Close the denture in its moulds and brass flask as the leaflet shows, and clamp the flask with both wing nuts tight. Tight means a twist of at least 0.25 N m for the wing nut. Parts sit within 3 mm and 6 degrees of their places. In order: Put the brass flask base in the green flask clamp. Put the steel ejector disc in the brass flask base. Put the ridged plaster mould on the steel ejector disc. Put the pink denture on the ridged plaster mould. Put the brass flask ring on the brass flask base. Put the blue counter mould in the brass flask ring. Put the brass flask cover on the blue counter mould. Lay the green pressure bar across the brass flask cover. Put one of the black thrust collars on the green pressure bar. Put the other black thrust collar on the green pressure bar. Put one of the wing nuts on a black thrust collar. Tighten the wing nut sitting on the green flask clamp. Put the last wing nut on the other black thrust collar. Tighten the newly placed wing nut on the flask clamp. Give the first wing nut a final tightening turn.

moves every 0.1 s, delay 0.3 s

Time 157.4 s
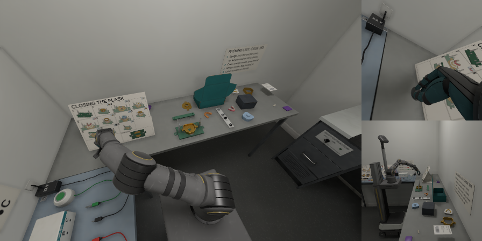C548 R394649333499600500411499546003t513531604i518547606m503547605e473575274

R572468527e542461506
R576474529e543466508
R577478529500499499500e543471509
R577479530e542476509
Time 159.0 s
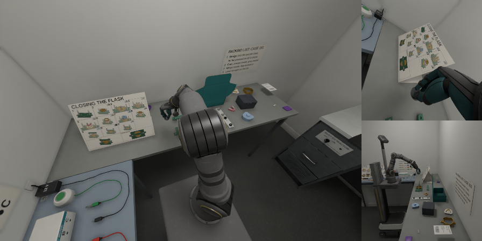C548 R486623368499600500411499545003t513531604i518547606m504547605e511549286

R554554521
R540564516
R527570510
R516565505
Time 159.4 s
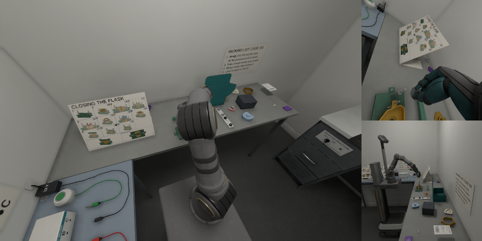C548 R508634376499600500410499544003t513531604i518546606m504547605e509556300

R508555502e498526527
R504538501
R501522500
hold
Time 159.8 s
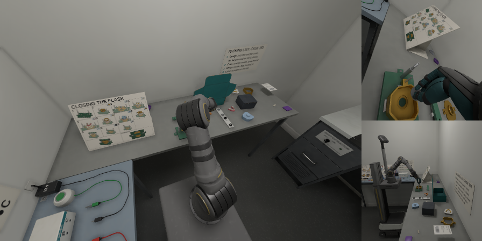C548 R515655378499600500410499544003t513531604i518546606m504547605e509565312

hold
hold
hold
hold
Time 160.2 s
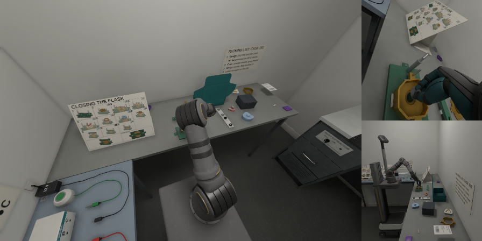C548 R515661378500600500410499544003t513531604i518546606m504547605e509568315

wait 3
R501500501499500500500
R502501501498500501500
R503503501497500501500
R504504501496500502500
R503505501
R502506501497500501500
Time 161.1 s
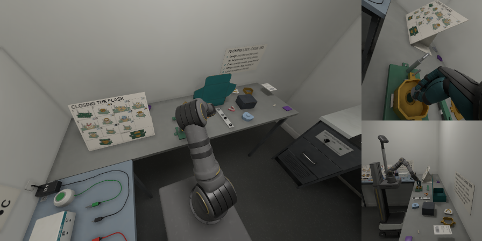C548 R515661379499600499410500544003t513531604i518546606m504547605e509569315

R501506501
R501507500
R501507500
R501507500
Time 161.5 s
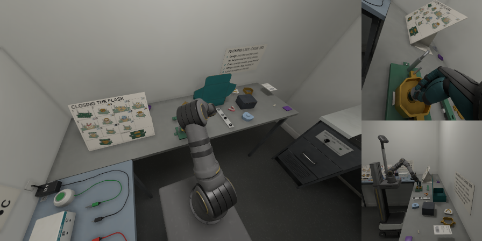C548 R516663379498600496410500544003t513531604i518546606m504547605e510571317

R500507500
R500506500
R500505500
hold
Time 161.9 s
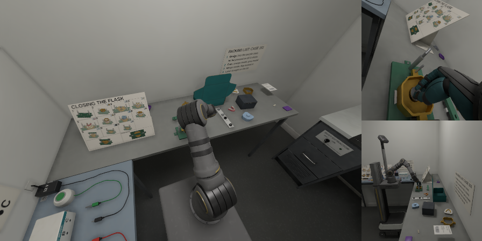C548 R516665379498600495410500544003t513531604i518546606m504547605e510572318

hold
hold
Rt501506498i499496498m500497498
Rt500501500i500499500m500500501
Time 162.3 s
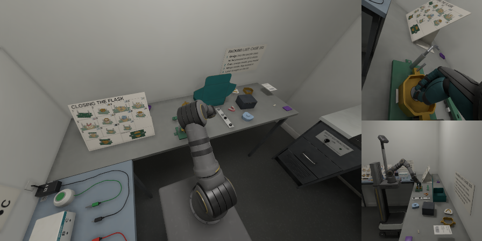C548 R516666379498600495410500544003t513531604i518546605m504547605e510573319

Rt500499500i500501500m500501500
Rt500499500i500502500m500502500
Rt500498500i500502500m500502500
Rt500498500i500503500m500503500
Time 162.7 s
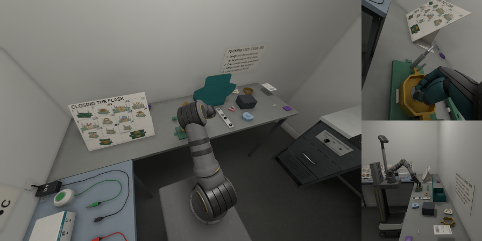C548 R516666379498600495410500544006t512529605i518548606m503548606e510573319

Rt500494500i500507500m500506500
Ri500506500m500507500
Rt500496500i500504500m500504500
Rt500499500m500501500
R500494500
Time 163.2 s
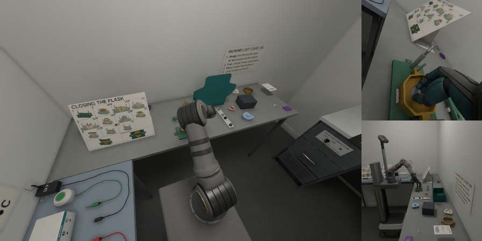C548 R516666379498600495410500544017t512524605i518554606m503554605e510573319

R500485500t500501500
R500471500
R500457500
R500448500e500477479
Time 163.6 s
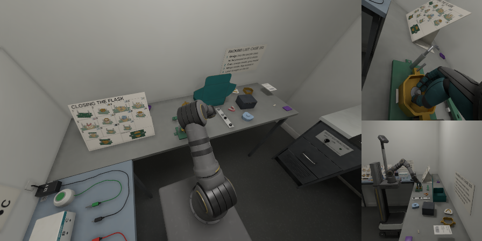C548 R516665379498600495410500544019t512523605i518555606m503555605e510572318

R501444500e500477478
R500449500e500481480
R500459500
R501472500
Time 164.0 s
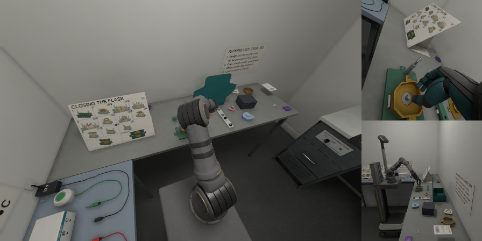C548 R516650379498600495410500544018t512524605i518555606m503555605e510565312

hold
R501493501
hold
hold
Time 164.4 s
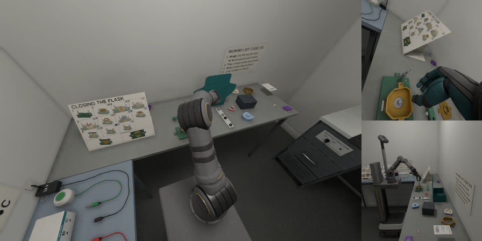C548 R516639379498600495410500544018t512524605i518555606m503555605e511561308

hold
R503500490t500498500i500502500m500502500
R507500480t500492500i500507500m500508500
R511499467t500487500i500513500m500513500
R513499461t500483500i500516500m500514500
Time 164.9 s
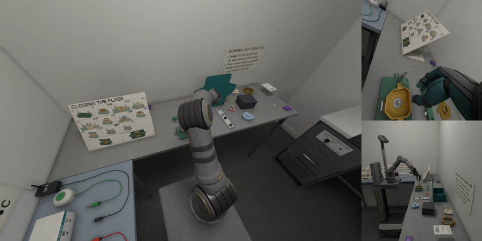C548 R516639379498600495410500544018t512524605i518555606m503555605e511561308

R513500462500500500500t500482500i500518500m500516500
R511500468t500481500i500518500m500518500e507486479
R507500480t501485499m500517500
Rt501490499i499507499
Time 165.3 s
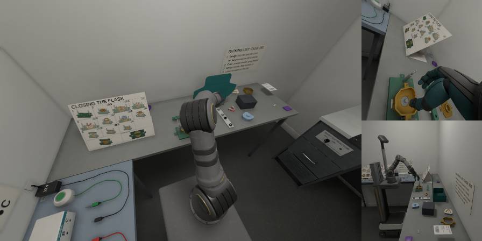C548 R519639369498600496410500545046t512510605i518570606m503569605e513555300

Ri499503499
Ri500502499
R500500500
hold
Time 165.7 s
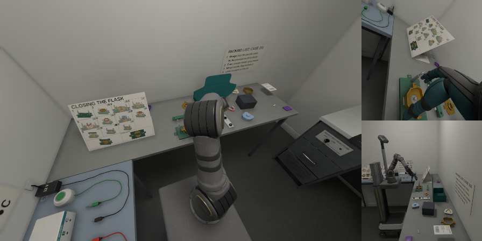C548 R521639362498600496410500545080t513492604i518585605m503587606e514553297

Ri500503499 B500499500
B501495500
B503488500
B505481500
B506475500
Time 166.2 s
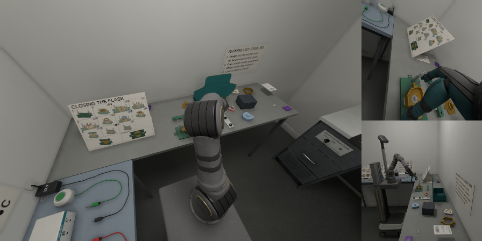C548 R521639362498600496410500544080t513491604i518584606m503588606e515553297

B507469499
B508463499
B510457499
B511452500
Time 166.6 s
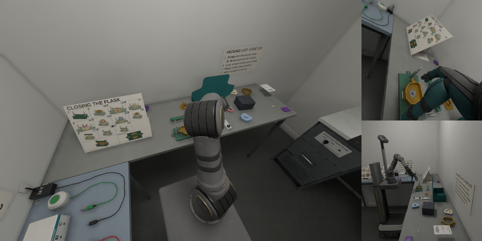C548 R521639362498600496410500544080t513491604i518585606m503588606e516553298

B513447500
B514442499
B515438499
B515434499
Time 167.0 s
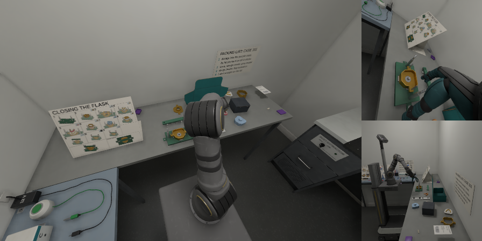C548 R521639362498600496410500544080t513491604i518585606m503588606e517553298

B516431499
B516428499
B517426499
B518424499
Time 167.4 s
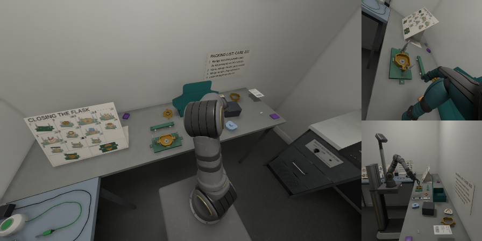C548 R521639362498600496410500544080t513491604i518585606m503588606e518553299

B518423499
B518423499
B518423499
B518424499
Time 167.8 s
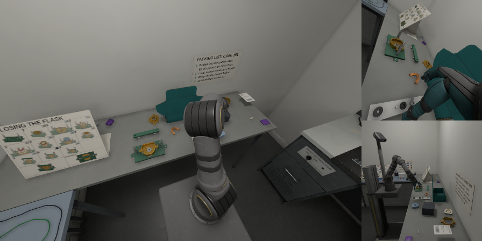C548 R521639362498600496410500544080t513491604i518585606m503588606e518553299

B517425499
B517427499
B517429499
B516432499
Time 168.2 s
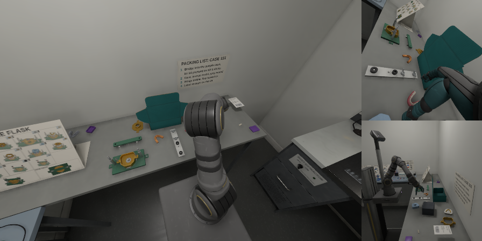C548 R521639362498600495410500544080t513491604i518585606m503588606e517553299

B515436500
B514440500
B513444499
B512449499
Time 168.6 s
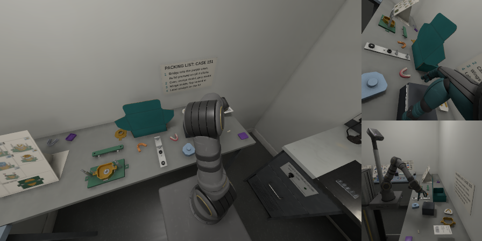C548 R521639362498600495410500544080t513491604i518585606m503588606e517553298

B511454499
B509459500
B508465500
B507471500
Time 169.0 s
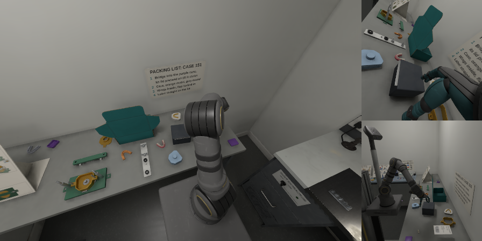C548 R521639362498600495410500544080t513491604i518585606m503588606e516553298

B505478499
R499500500 B503484500
B502491500
hold
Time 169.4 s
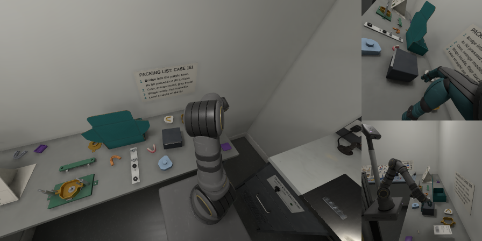C548 R521639362498600495410500544080t513491604i518585606m503588606e515553297

hold
hold
hold
hold
